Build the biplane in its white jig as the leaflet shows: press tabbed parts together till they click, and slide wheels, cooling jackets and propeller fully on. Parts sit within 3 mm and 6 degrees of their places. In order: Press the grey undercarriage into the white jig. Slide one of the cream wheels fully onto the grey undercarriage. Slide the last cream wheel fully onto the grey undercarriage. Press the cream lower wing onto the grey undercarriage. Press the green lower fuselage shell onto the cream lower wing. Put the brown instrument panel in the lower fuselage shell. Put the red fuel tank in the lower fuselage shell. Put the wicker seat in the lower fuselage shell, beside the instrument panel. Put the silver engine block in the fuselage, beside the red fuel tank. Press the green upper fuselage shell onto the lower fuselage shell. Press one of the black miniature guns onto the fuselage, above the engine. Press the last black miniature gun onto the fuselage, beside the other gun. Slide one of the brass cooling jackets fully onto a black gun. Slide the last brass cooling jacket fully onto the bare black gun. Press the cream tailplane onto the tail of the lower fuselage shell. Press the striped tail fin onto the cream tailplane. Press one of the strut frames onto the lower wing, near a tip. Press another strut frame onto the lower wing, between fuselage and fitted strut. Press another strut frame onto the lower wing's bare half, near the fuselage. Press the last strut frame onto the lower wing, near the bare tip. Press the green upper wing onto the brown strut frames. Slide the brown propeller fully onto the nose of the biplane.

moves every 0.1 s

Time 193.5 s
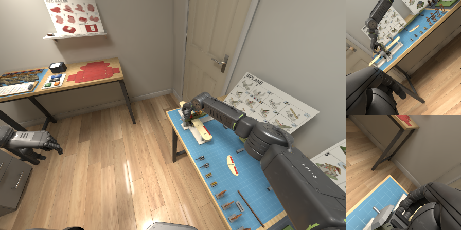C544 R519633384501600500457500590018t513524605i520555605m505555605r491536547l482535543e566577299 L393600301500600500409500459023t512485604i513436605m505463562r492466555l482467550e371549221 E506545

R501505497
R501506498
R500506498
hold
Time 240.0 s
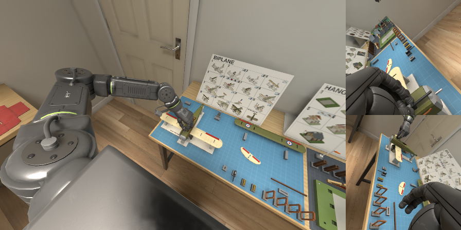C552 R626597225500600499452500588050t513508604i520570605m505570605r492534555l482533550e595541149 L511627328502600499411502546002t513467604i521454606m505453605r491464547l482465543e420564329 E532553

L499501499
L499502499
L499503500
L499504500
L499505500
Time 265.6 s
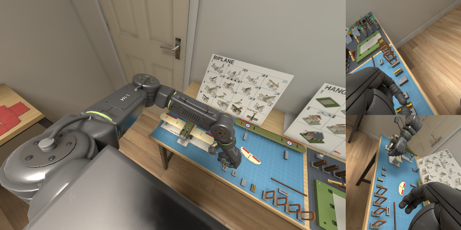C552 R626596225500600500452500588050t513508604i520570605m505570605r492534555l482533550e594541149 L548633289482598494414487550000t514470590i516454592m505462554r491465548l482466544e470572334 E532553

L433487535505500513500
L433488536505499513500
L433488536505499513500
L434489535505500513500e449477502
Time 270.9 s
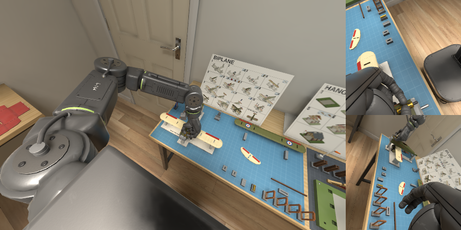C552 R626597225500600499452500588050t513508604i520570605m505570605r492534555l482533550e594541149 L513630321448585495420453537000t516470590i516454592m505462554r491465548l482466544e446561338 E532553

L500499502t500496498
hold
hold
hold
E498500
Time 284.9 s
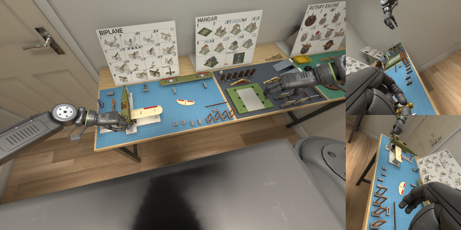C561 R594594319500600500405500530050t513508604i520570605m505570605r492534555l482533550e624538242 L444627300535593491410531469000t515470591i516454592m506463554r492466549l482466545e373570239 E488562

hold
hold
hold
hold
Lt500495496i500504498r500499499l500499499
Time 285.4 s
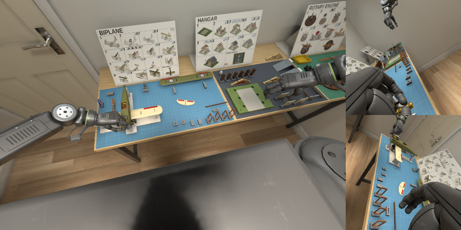C561 R594594319500600500405500530050t513508604i520570605m505570605r492534555l482533550e624538242 L444627300535593491410531469000t514470591i516454592m506463554r492466549l482466545e373570239 E488562

hold
hold
hold
hold
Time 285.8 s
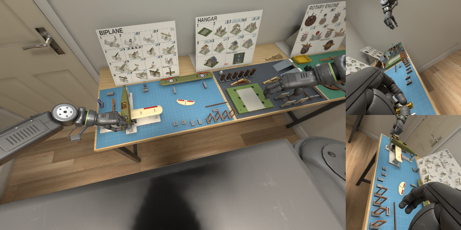C561 R594594319500600500405500530050t513508604i520570605m505570605r492534555l482533550e624538242 L444627300535593491410531469000t514470589i515454593m506463554r492465548l482465544e373570239 E488562

hold
hold
hold
Lt501496499i501505497r500499500
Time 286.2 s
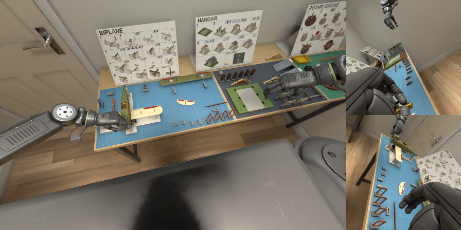C561 R594594319500600500405500530050t513508604i520570605m505570605r492534555l482533550e624538242 L444627300535593491410531469000t514470589i515454593m506463554r492465548l482465544e373570239 E488562

hold
hold
hold
hold
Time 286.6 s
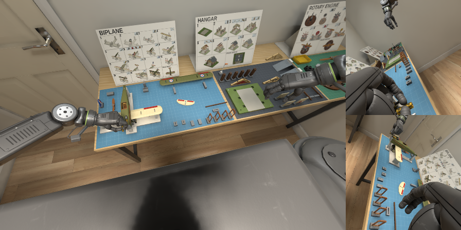C561 R594594319500600500405500530050t513508604i520570605m505570605r492534555l482533550e624538242 L444627300535593491410531469000t514470590i515454592m506463554r492464548l482465544e373570239 E488562

hold
hold
hold
hold
hold
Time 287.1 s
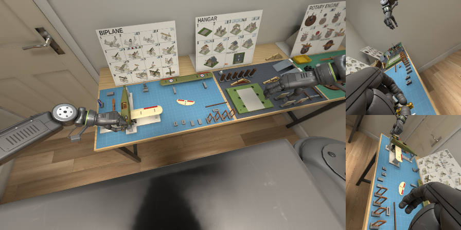C561 R594594319500600500405500530050t513508604i520570605m505570605r492534555l482533550e624538242 L444627300535593491410531469000t514470590i515454592m506463554r492464548l482465544e373570239 E488562

hold
hold
hold
hold
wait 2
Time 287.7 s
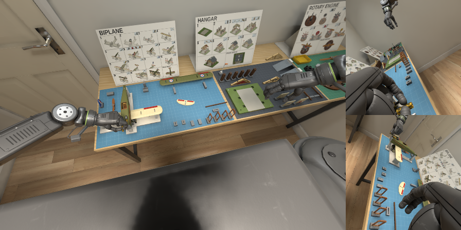C561 R594594319500600500405500530050t513508604i520570605m505570605r492534555l482533550e624538242 L444627300535593491410531469000t514470590i516454592m506463554r492464548l482465544e373570239 E488562

hold
hold
hold
hold
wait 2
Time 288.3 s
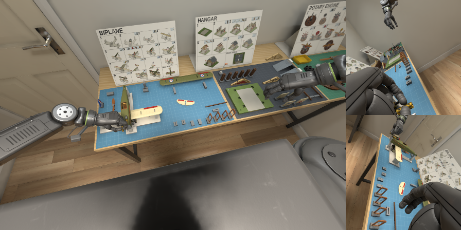C561 R594594319500600500405500530050t513508604i520570605m505570605r492534555l482533550e624538242 L444627300535593491410531469000t514470590i515454592m506463554r492464548l482465544e373570239 E488562

hold
hold
hold
hold
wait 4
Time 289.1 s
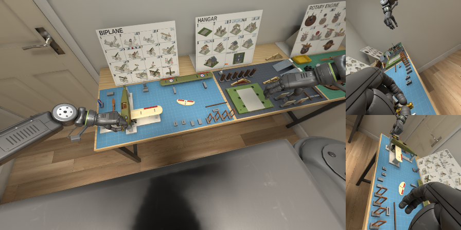C561 R594594319500600500405500530050t513508604i520570605m505570605r492534555l482533550e624538242 L444627300535593491410531469000t514470590i515454592m506463554r492464548l482465544e373570239 E488562

hold
L498499504499500499500
L497499508498500499500
L496499512497500498500
L496499513497500498500
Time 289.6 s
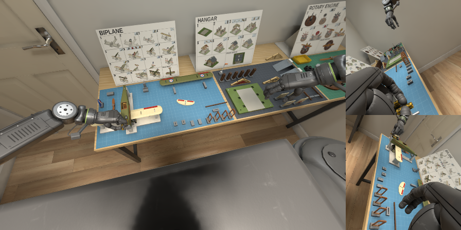C561 R594594319500600500405500530050t513508604i520570605m505570605r492534555l482533550e624538242 L443626303536593489410531469000t514470590i515454592m506463554r492464548l482465544e373571240 E488562

L496499513
L497499512498500499500
L497499510
L497499507
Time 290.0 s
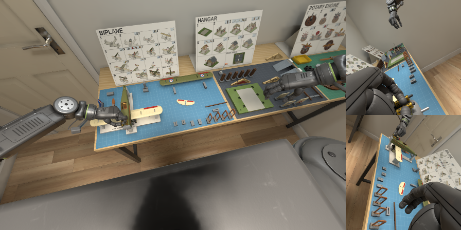C561 R594594319500600500405501530050t513508604i520570605m505570605r492534555l482533550e624538242 L442626307537592487411532468000t514470590i516454592m506463554r492464548l482465544e375572244 E488562

hold
L499500501
hold
hold
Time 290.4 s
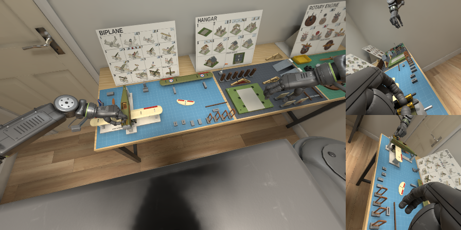C561 R594594319500600500405500530050t513508604i520570605m505570605r492534555l482533550e624538242 L442626308537592486411532468000t515470590i516454592m506463554r492464548l482465544e375573244 E488562

hold
hold
hold
hold
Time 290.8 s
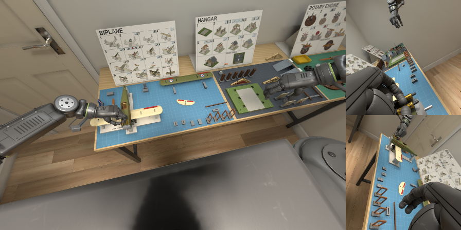C561 R594594319500600500405500530050t513508604i520570605m505570605r492534555l482533550e624538242 L442626308537592486411532468000t515470590i516454592m506463554r492464548l482465544e375573244 E488562

hold
hold
hold
hold
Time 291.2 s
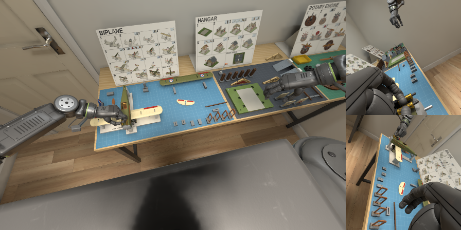C561 R594594319500600500405500530050t513508604i520570605m505570605r492534555l482533550e624538242 L442626308537592486411532468000t515470590i516454592m506463554r492464548l482465544e375573244 E488562

hold
hold
hold
Lt499496498i501505496
hold
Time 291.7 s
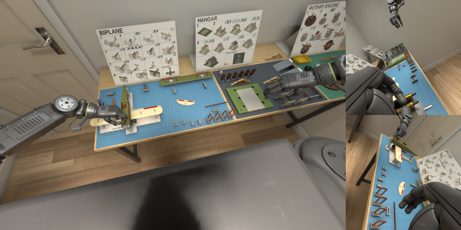C561 R594594319500600500405500530050t513508604i520570605m505570605r492534555l482533550e624538242 L442626308537592486411532468000t515470590i516454592m506463554r492464548l482465544e375573244 E488562

hold
hold
hold
L499499500
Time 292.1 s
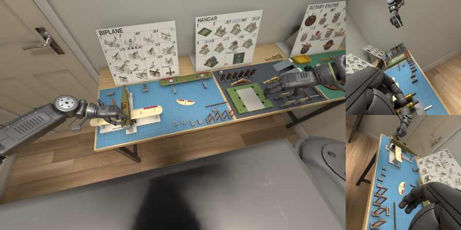C561 R594594319500600500405500530050t513508604i520570605m505570605r492534555l482533550e624538242 L442626308537592486411531468000t514471591i516455591m506463554r492464548l482465544e375573244 E488562

hold
hold
hold
hold
hold
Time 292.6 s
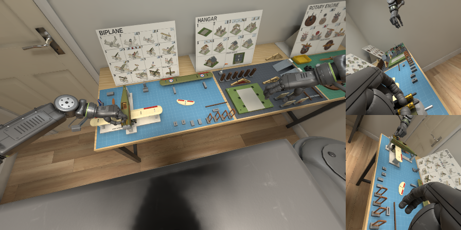C561 R594594319500600500405500530050t513508604i520570605m505570605r492534555l482533550e624538242 L442626308537592486411531468000t514471591i516455591m506463554r492464548l482465544e375573245 E488562

hold
hold
Lt501495498i501504499
hold
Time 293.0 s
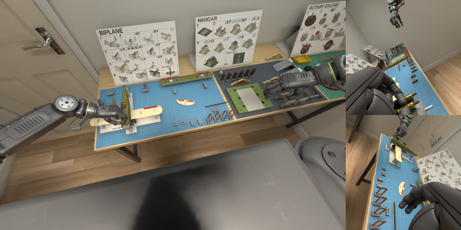C561 R594594319500600500405500530050t513508604i520570605m505570605r492534555l482533550e624538242 L442626308537592486411532468000t514471591i516455591m506463554r492464548l482465544e375573245 E488562

hold
hold
hold
hold
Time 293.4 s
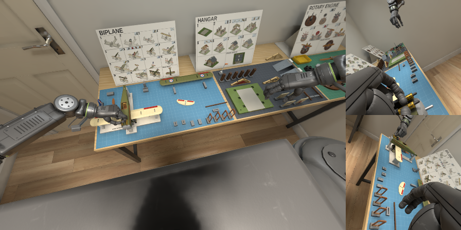C561 R594594319500600500405500530050t513508604i520570605m505570605r492534555l482533550e624538242 L442626308537592487411532468000t514471591i516455592m506463554r492464548l482465544e375573244 E488562

hold
hold
hold
hold
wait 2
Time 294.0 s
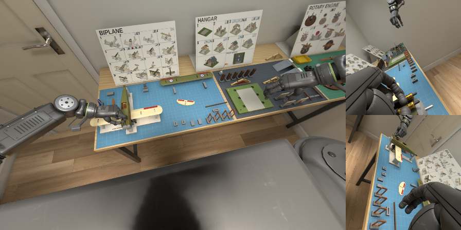C561 R594594319500600500405500530050t513508604i520570605m505570605r492534555l482533550e624538242 L442626308537592486411532468000t514471591i516455592m506463554r492464548l482465544e375573244 E488562

hold
hold
hold
hold
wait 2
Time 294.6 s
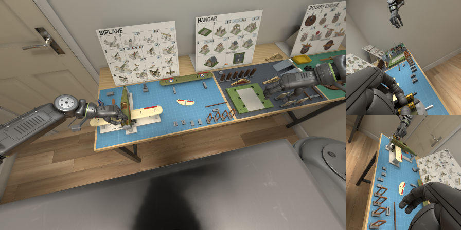C561 R594594319500600500405500530050t513508604i520570605m505570605r492534555l482533550e624538242 L442626308537592486411532468000t514471591i516455592m506463554r492464548l482465544e375573244 E488562

hold
hold
hold
hold
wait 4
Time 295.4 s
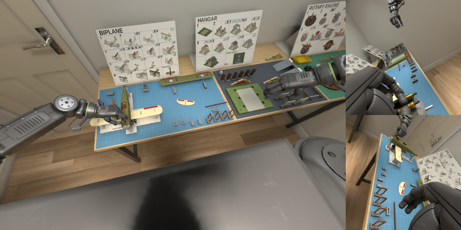C561 R594594319500600500405500530050t513508604i520570605m505570605r492534555l482533550e624538242 L442626308537592486411532468000t514471591i516455592m506463554r492464548l482465544e375573244 E488562

hold
hold
hold
hold
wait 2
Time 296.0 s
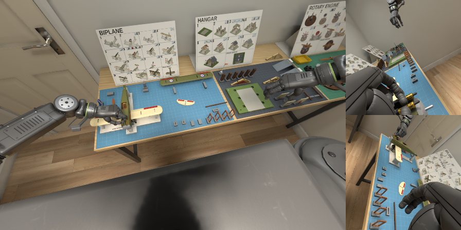C561 R594594319500600500405500530050t513508604i520570605m505570605r492534555l482533550e624538242 L442626308537592486411532468000t514471591i516455592m506463554r492464548l482465544e375573244 E488562

hold
hold
hold
hold
hold
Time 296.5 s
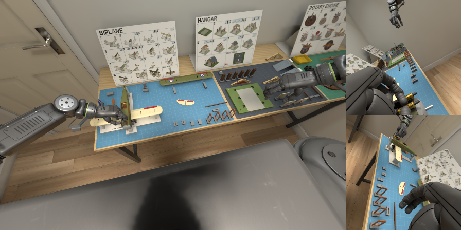C561 R594594319500600500405500530050t513508604i520570605m505570605r492534555l482533550e624538242 L442626308537592486411532468000t514471591i516455592m506463554r492464548l482465544e375573244 E488562

hold
hold
hold
hold
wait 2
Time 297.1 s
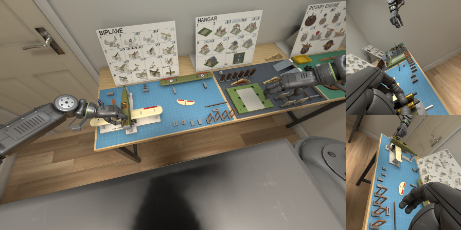C561 R594594319500600500405500530050t513508604i520570605m505570605r492534555l482533550e624538242 L442626308537592486411532468000t514471591i516455592m506463554r492464548l482465544e375573244 E488562

hold
hold
hold
hold
hold
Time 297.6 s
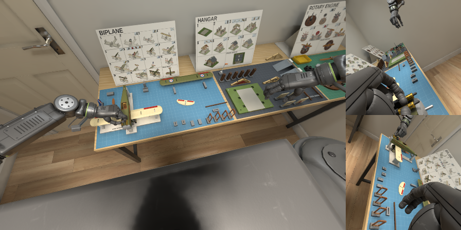C561 R594594319500600500405500530050t513508604i520570605m505570605r492534555l482533550e624538242 L442626308537592486411532468000t514471591i516455592m506463554r492464548l482465544e375573244 E488562

hold
Lt502495497i500504497
hold
hold
